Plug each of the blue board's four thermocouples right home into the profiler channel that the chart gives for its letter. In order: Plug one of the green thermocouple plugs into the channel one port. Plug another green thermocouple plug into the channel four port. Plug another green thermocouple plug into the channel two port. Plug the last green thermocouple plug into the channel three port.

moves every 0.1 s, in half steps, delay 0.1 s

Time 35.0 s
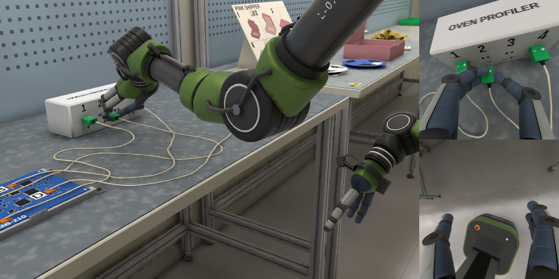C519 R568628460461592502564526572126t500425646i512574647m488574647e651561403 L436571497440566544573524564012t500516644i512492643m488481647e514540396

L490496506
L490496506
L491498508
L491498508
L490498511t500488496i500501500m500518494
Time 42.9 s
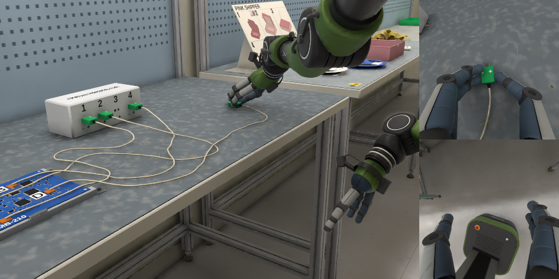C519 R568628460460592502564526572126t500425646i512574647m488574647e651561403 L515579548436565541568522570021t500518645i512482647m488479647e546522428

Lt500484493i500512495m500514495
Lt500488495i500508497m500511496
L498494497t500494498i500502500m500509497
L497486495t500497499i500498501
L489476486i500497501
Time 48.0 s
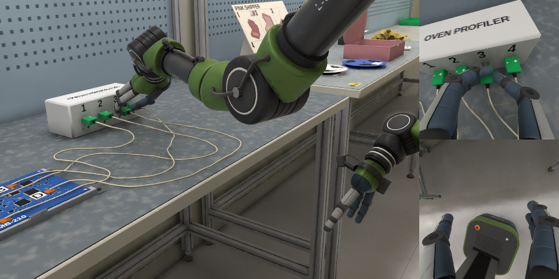C519 R568628459460592502564526572126t500425646i512574647m488574647e651561403 L442571509438565544571524566009t500514644i512496643m488479647e515536403

L485498514t500484493i500505498m500522492
L485500514t500481491i500507497m500525490
L484498512t500478489i500507496m500527489
L486496511t500477488i500507496m500530487
L486496511t500477487i500506496m500532485
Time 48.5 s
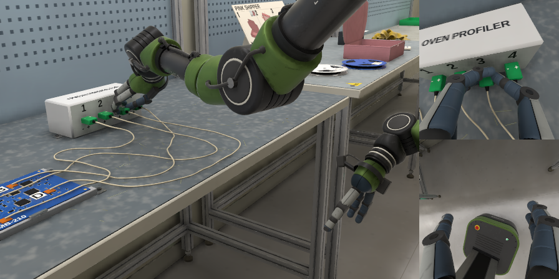C519 R568628459460592502564526572126t500425646i512574647m488574647e651561403 L440571511438565544571524566004t500511643i512502640m488478647e513533405

Lt500477488
Lt500478488m500533485
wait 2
L495498503t500489495i500502499m500518494
L497498499t500499500i500500501m500501500
L502498496t500501500i500498500m500499500
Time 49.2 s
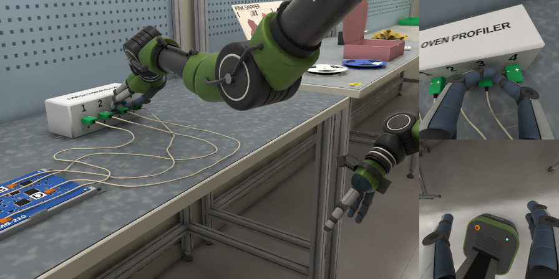C519 R568628459460592502564526572126t500425646i512574647m488574647e651561403 L439571512438565544571524566004t500511643i512503639m488477647e512532406

L505496492t500503500i500497500m500498500
L505494492m500498500
L506490491t500502500i500498500
L506482491
L508474490m500502500
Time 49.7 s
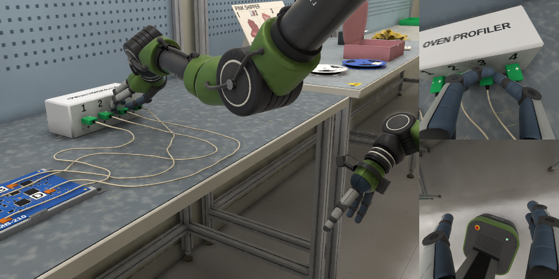C519 R568628460461592502564526572126t500425646i512574647m488574647e651561403 L439570511438564544571524566011t500515643i512500639m488474647e513534405

L510468486m500505500
L514464481t500502501i500488504m500506500
L522458467499500498500t500504502i500485506
L528452451t500505502i500484506
L536450434500502496500i500490504
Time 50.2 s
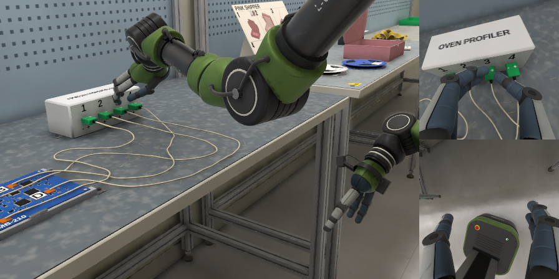C519 R568628460461592502564526572126t500425646i512574647m488574647e651561403 L441564508438564544571524566014t500516644i512492642m488479647e515536402

L539452423498504494500t500503501i500494502
L535460428498504494500
L528468439498504494500i500498500
L520480457
L514486470i500499500
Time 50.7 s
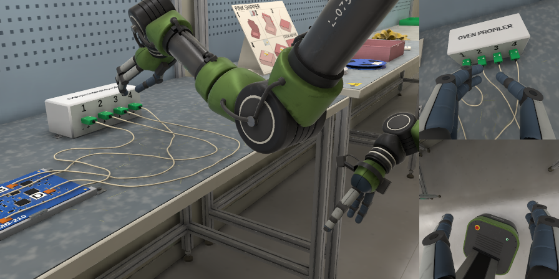C519 R568628459460592502564526572126t500425646i512574647m488574647e651561403 L449554492442567545574521564023t500521645i512481646m488480647e519544394

L510492482499500498500
L506492487
hold
hold
hold
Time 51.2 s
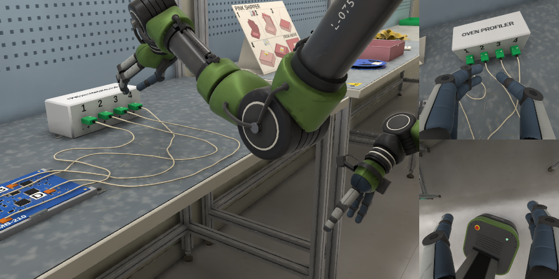C519 R568628460461592502564526572126t500425646i512574647m488574647e651561403 L450552489442568545574521564023t500521646i512481646m488480647e520546391

L510490486t500504500i500495500m500496499
L519480471t500512500i500487500m500488499
L531468449t500517500i500482500m500483500
L540458436
L541454431i500492500
L540456436
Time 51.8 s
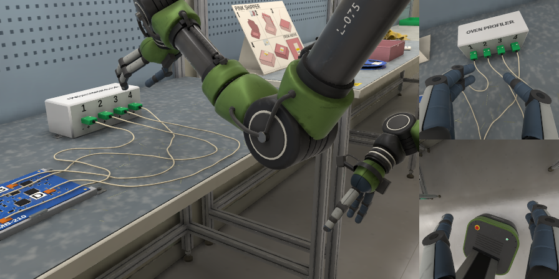C519 R568628460461592502564526572126t500425646i512574647m488574647e651561403 L455548482442568545574521564053t500536646i512465646m488466647e522548387

L531468449
L522478464
L511486481
L506492491
hold
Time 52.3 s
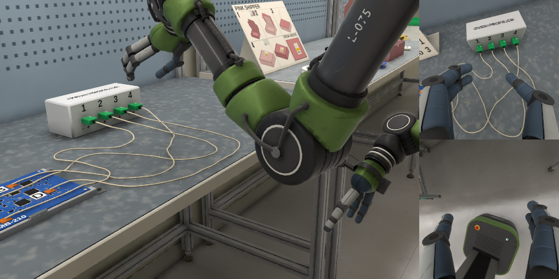C519 R568628460461592502564526572126t500425646i512574647m488574647e651561403 L461541472442568545574521564058t500538646i512463646m488463647e525551383

hold
hold
hold
hold
hold
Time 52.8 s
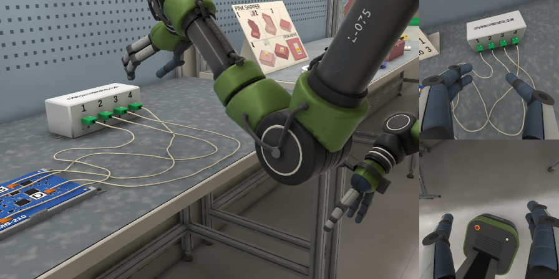C519 R568628460461592502564526572126t500425646i512574647m488574647e651561403 L461541471442568545574521564058t500538646i512463646m488463647e525551383

hold
hold
hold
hold
hold
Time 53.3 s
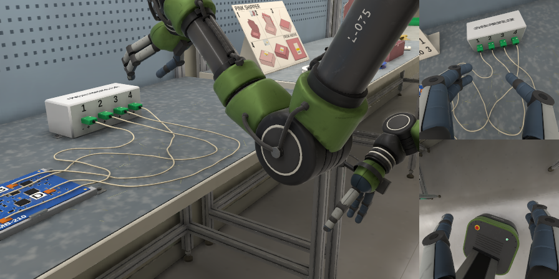C519 R568628460461592502564526572126t500425646i512574647m488574647e651561403 L461541471442568545574521564058t500538646i512463646m488463647e525551383

done
